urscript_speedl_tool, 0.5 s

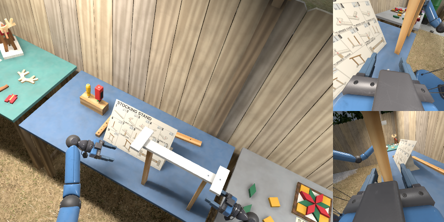R 420 1285 536, -84 -1 54, 54 1 84, 66. L -98 1372 772, 94 35 -4, -6 5 -100, 66. Base. Camera 1544, 12 77 63, 99 -15 0

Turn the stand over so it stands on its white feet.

speedl(in_tool([-0.015, -0.016, 0.017, 0.14, -0.01, 0.00]), a=5) # right
rq_move(76) # right
speedl(in_tool([0.186, 0.056, 0.182, -0.68, 0.52, 0.06]), a=5) # left
rq_move(76) # left
set_base([0.000, 0.000, 0.000])
